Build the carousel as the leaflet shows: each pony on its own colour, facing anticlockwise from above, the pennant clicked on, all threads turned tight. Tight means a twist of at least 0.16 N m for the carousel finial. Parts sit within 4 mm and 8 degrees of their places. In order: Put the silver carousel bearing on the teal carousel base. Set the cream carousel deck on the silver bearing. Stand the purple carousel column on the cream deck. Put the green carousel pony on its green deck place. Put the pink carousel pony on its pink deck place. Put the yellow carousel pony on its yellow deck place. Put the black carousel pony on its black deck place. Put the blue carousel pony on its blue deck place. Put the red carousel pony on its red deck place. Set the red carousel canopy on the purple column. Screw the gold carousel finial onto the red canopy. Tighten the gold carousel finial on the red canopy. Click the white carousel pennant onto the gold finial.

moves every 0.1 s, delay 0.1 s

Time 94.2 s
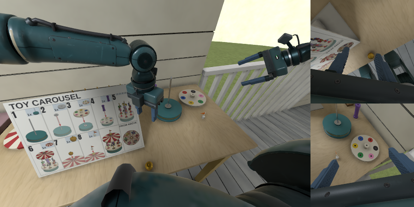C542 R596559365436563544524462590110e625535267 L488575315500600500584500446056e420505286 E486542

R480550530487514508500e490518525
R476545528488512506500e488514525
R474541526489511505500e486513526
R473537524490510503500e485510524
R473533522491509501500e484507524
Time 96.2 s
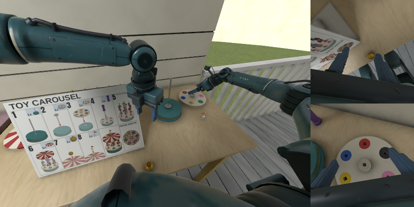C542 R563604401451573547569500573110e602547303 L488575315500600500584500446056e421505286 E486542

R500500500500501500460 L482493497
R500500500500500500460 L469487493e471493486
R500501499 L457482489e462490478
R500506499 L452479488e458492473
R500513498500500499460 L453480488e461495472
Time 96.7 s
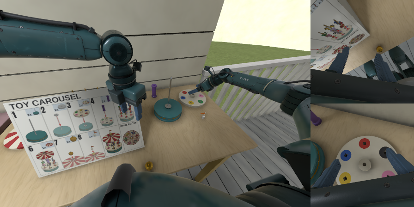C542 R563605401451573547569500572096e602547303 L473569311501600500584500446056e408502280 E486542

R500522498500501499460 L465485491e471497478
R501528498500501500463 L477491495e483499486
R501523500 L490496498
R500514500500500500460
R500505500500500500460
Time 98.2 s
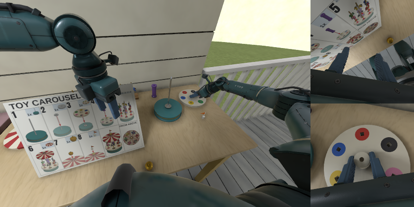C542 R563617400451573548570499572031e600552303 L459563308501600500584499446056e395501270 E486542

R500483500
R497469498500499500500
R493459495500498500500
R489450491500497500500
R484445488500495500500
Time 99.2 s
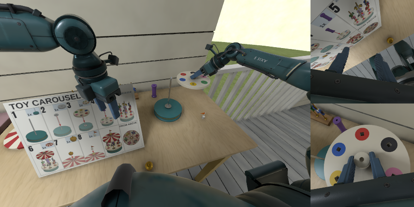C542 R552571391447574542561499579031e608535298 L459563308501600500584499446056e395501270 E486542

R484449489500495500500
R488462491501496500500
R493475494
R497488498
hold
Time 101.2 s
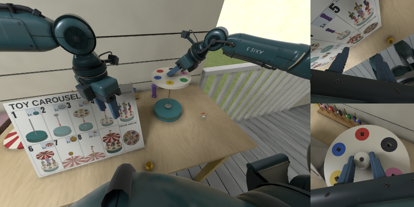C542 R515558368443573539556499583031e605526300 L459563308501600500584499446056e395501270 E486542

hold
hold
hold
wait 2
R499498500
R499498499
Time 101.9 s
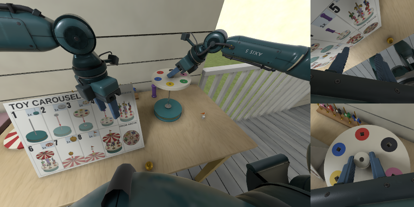C542 R515559368444573539556499583031e605527300 L459563308501600500584499446056e395501270 E486542

hold
R500499500500500500500
hold
hold
R500507499
R500517499
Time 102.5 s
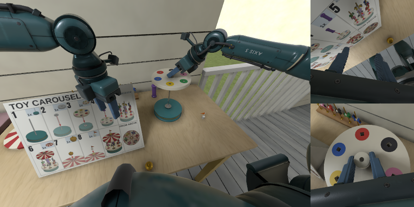C542 R515559368444573539556499583031e605527300 L459563308501600500584499446056e395501270 E486542

R500532500
R499544500e501512501
R500550500e499511502
R500550500
R500550500
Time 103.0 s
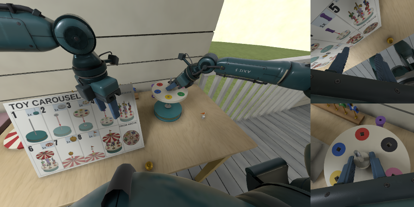C542 R515580368444573539556499583031e605532300 L459563308501600500584499446056e395501270 E486542

R500549500
R500541500
R500531500
R500519500
R500512500500500500517
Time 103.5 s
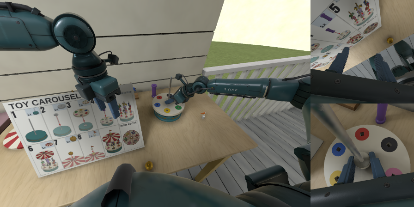C542 R515602368444573539556499583031e603540302 L459563308501600500584499446056e395501270 E486542

R500505500
R500502499
hold
R501500499
R505494497
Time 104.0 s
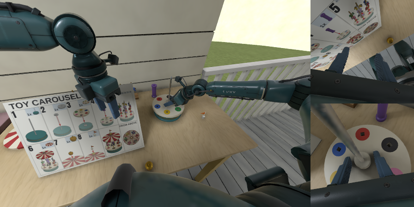C542 R515604368444573539556499583048e603541303 L459563308501600500584499446056e395501270 E486542

R510487494
R517478490
R522471489500502500514
R525466504500506500500e514488483
R525465523500511500500e505486493
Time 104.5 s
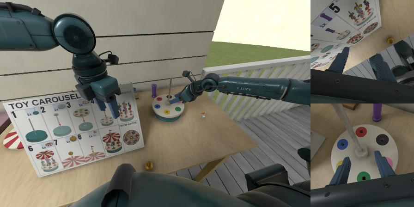C542 R524593364445573540558499581057e610538296 L459563308501600500584499446056e395501270 E486542

R517470541500517500500e493490508
R507477553499521500500e480492522
R495484558500524500500e467488532
R485491557500527499500e456489537
R475497552500529499500
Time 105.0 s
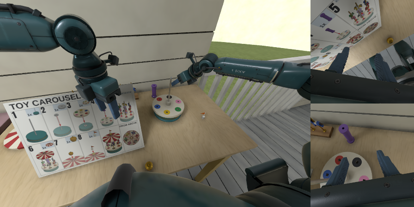C542 R528580389462573557583500555062e603532302 L459563308501600500584500446056e395501270 E486542

R466504546501529500500
R459512536501529500500
R455517525501529500500 L500500500
R454522513501528500500
R457523503501526500500
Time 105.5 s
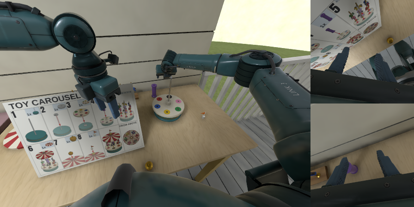C542 R508585409497573568600500504062e569532321 L459563308501600500584500446056e395501270 E486542

R467520497501521500500
R480513496501514500500
R492507497501507500500
hold
hold
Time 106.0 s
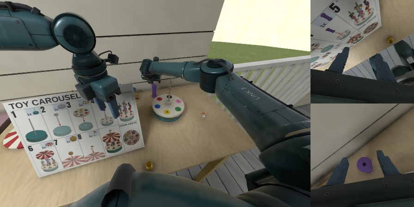C542 R496593408516573567597501476062e543538323 L459563308501600500584499446056e395501270 E486542

R499500500
R499501500500500500494
R499507500
R499514499499500500486
R499524499
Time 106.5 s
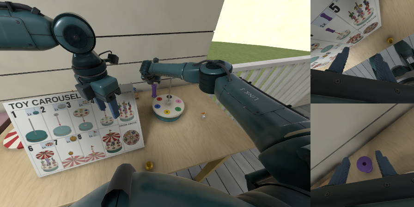C542 R496595408516573567597501476052e542538323 L459563308501600500584499446056e395501270 E486542

R499531499
R500533499
R500531500
R500523500
R500513500500500500460
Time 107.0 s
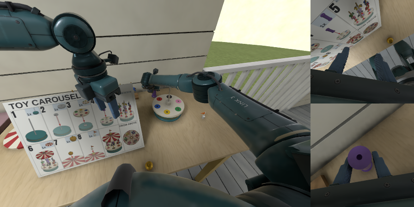C542 R496611408516573566597500476043e539547321 L459563308501600500584499446056e395501270 E486542

R501505500500500500460
R500502499500499500460
hold
R500500500500500500500
hold
R500499500
R500493500
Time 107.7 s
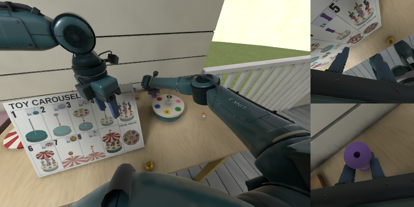C542 R496613408515573566597501477029e538549321 L459563308501600500584499446056e395501270 E486542

R501485500
R503474497
R505464493
R510456487500501500500e526468504
R514451482500502500500
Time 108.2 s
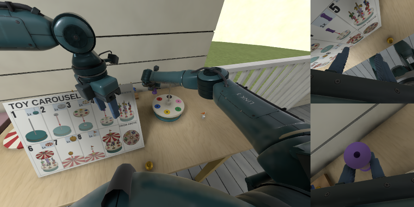C542 R497602406515573567597501477029e544542322 L459563308501600500584499446056e395501270 E486542

R517450478500502500500
R519452476499502500500
R520452474499503500500
R520452472500504500500
R520454471500504500500
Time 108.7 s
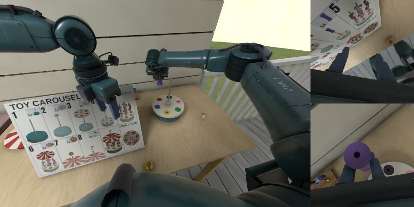C542 R506576394517573566596501474029e561526321 L459563308501600500584499446056e395501270 E486542

R520455472500503500500e524474488
R520457473499500500500
R518461474499497499500
R514471481500496499500
R508482489500495500500
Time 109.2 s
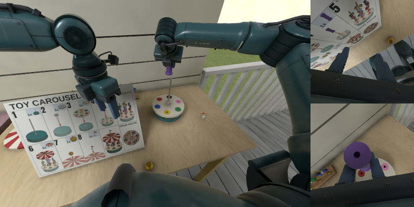C542 R516551379518573566596501472029e576513314 L459563308501600500584499446056e395501270 E486542

R503492496
R501498499
hold
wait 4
R500501500
hold
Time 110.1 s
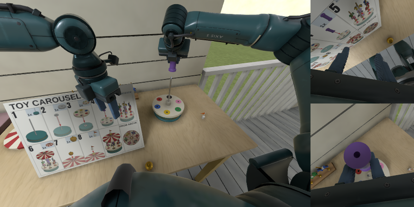C542 R518546376515573567597501477029e580512312 L459563308501600500584499446056e395501270 E486542

hold
hold
R499501493
R497503486
R496507483
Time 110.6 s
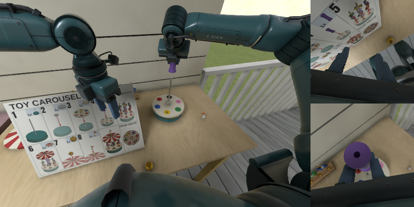C542 R518547374515573567597501477029e580512312 L459563308501600500584499446056e395501270 E486542

R496511485499501500500
R498512491
R499512497
R500511500
R501510500
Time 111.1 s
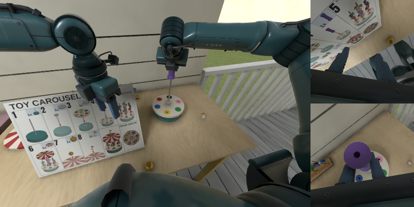C542 R517553369516573566597501476029e581513313 L459563308501600500584499446056e395501270 E486542

hold
R500502500
R499500500
hold
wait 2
R500508500
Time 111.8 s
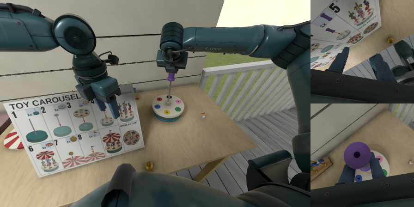C542 R517555369516573566597501476029e581515313 L459563308501600500584499446056e395501270 E486542

R500519500e500504501
R500534500
R500545500
R500551500500499500500
R500551499
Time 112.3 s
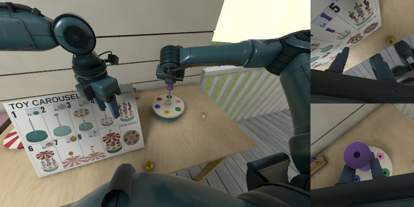C542 R517571369516573566597501476029e581520314 L459563308501600500584499446056e395501270 E486542

R500543499
R500534500e495513504
R500523500
R500513499500500500517
R500506499
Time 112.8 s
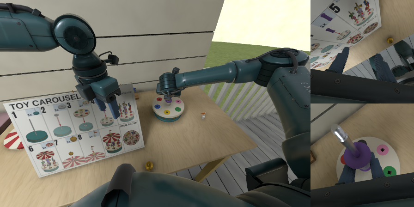C542 R517591369515573566597501477029e579530317 L459563308501600500584499446056e395501270 E486542

hold
hold
R500499499
R499494495
R498487490
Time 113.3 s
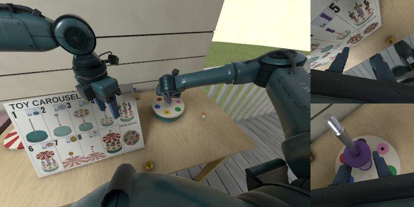C542 R516591368515573566597501477046e579530317 L459563308501600500584499446056e395501270 E486542

R496479482
R496473475499500500500
R505472470493500501500
R515476468487500503500
R516483475487500503500e521490487
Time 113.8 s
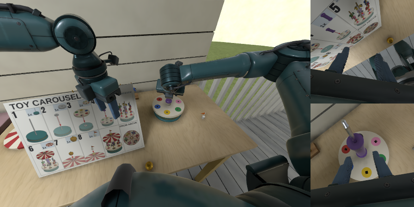C542 R517579356514578561597501477046e582525315 L459563308501600500584499446056e395501270 E486542

R511490484491500502500e513493491
R505495492495500501500e506496495
hold
hold
hold
B500500499
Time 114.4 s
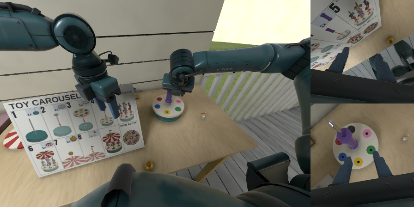C542 R521574350512585552597501477046e589521311 L459563308501600500584499446056e395501270 E486542

B500499492
B502496480
B504493465
B505491452
B506489442
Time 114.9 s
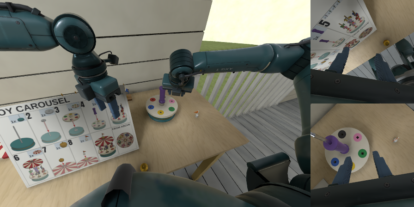C542 R521574350512585552597501477046e587521312 L459563308501600500584499446056e393501268 E486542

R500500499 B506488434
B507487429
B507487428
B507487431
B506488436
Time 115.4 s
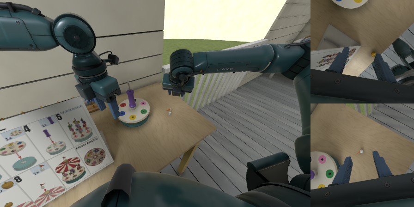C542 R521574349511585552597501477046e586521312 L459563308501600500584499446056e393501267 E486542

B505489444
B504492455
B503494468
B502497482
hold
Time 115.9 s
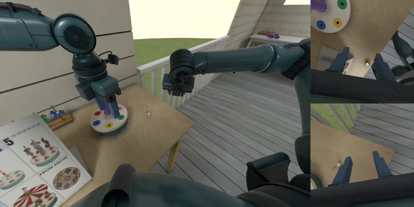C542 R521574349511585552597501477046e588521311 L459563308501600500584500446056e394501269 E486542

hold
hold
hold
hold
E507499
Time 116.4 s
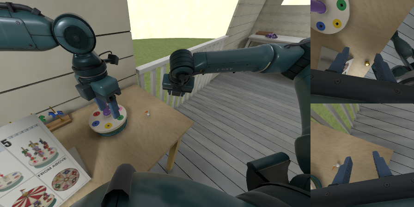C542 R521574349512585552597501477046e589521311 L459563308501600500584499446056e395501270 E486542

E529498
E561496
E590495
E605494
E600494
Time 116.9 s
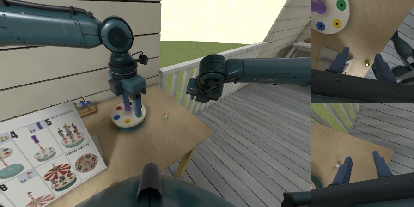C541 R553575338525585547588501452046e608521283 L482563315501600500567499425056e410501295 E501541

E576495
hold
hold
hold
hold
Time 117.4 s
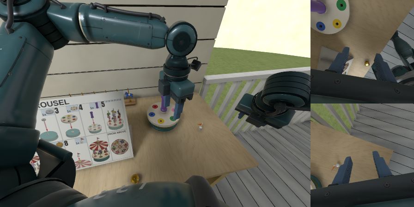C540 R585575314539585537568501426046e620522244 L511564314501600500540499408056e436502319 E520540

hold
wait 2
L495501506500497499474
L488503514501492499500
L477507525502486498500
L468509535502481496500e463509496
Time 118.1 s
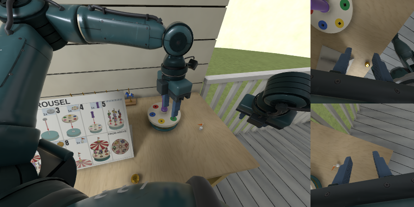C540 R585575314539585537567501426046e620522244 L509564317502600500544500410042e433503319 E520540

L463510540502478496500e460510493
L461510543503477496500e462512492
L460510544504476497500e465513491
L460511544505476497500e470513491
L460511544505476498500e474513491
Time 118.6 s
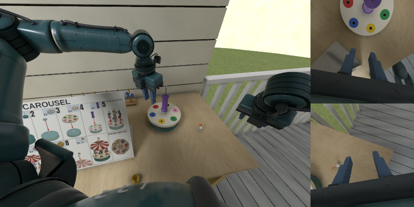C540 R585575314539585537567501426046e620522244 L489570339507599507576499435030e413509316 E520540

L460510543505476498500e479512492
L460510544505476498500e482511493
L459510544505476499500e487509495
L459510544506476500500e491508497
L459510543506476500500e494509499
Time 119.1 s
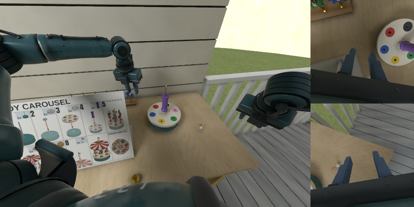C540 R585575314539585537567501426046e620522244 L465576366504598520598499481030e401516312 E520540

L459510543506476500500e498507501
L459511543506476501500e503505504
L460509542505477501500e507504506
L464509538505480501500e508508508
L474506528504485501500e507511508
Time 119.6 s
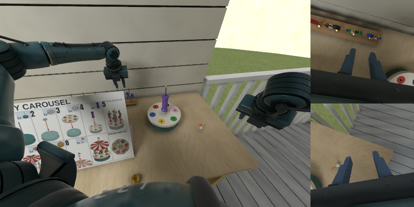C540 R585575314539585537567501426046e620522244 L444581387494596529598500522030e402519313 E520540

L484503518503490501500
L493501509
L498500503501499501500
hold
L501500500500500500500
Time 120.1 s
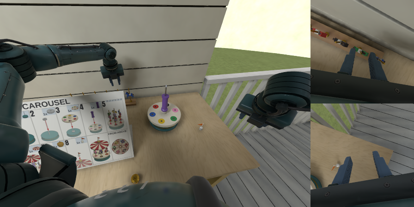C540 R585575314539585537567501426046e620522244 L436583396487594531593500537030e404522315 E520540

L501501500500500500495
L502507499
L502515498500500500493
L501523498
L501528499
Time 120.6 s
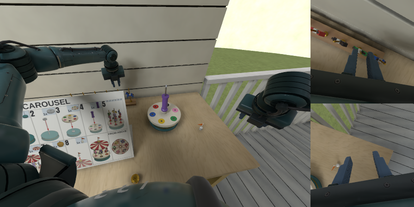C540 R585575314539585537567501426046e620522244 L436587396487594531593500538018e404524316 E520540

L501523500
L500514500
L500506500
hold
hold
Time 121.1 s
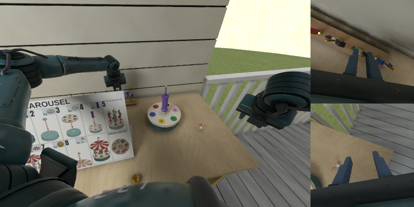C540 R585575314539585537567501426046e620522244 L436596396487594531593500538018e404527317 E520540

L500500500500501500482
hold
hold
hold
L500499500
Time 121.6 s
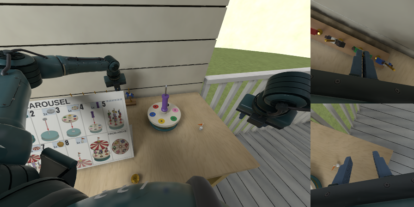C540 R585575314539585537567501426046e620522244 L436596396487594531593500537004e404527317 E520540

L500493500
L501485499
L506478492500498500500
L513473484500496499500e497487496
L523474474500495500500e498484495
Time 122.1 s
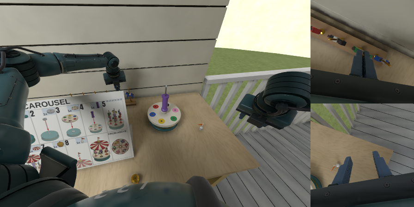C540 R585575314539585537567501426046e620522244 L438590394487594531593500538004e404525316 E520540

L532478465500494500500e501485497
L537482462499493500500e505486499
L539484462499492500500e510486502
L541486464499492500500e516486505
L542487465500493500500e520486507
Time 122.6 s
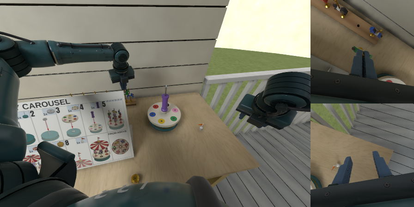C540 R585575314539585537567501426046e620522244 L455579376484594529587500549004e405517315 E520540

L543489465500494500500e524486508
L544490465499494500500e529485508
L545492467499494500500
L547494470500495500500
L549498473500495500500
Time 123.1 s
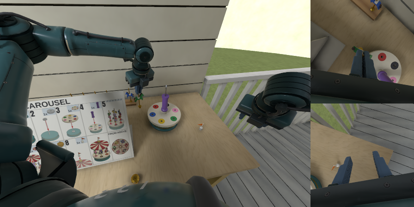C540 R585575314539585537567501426046e620522244 L481572355479594527580501560004e424508320 E520540

L550501476500495499500e547493507
L552506481499493499500e552496505
L552509487500490500500e556502504
L550511495500486500500e557508502
L547511500500484499500
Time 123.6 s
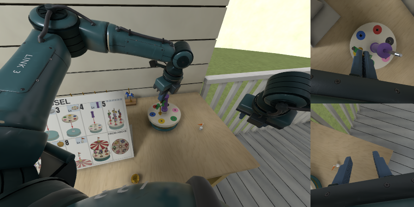C540 R585575314539584537567501426046e620522244 L509575345475594523570501572004e453508322 E520540

L534508502500486499500
L521505502500491500500
L509502502500496500500
L502500501
hold
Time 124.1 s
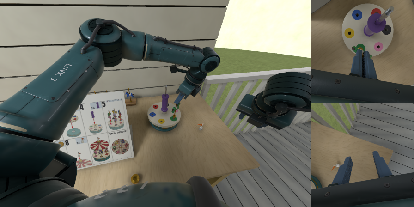C540 R585575314539585537567501426046e620522244 L522578346471594518556501583004e466513321 E520540

hold
hold
hold
L499500500
hold
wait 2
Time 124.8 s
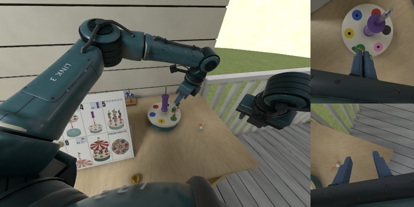C540 R585575314539585537567501426046e620522244 L522578346471594518556501583004e465512321 E520540

L500501501500499500500
L499503501
L499504501
L500504501
L500505500
L500505500
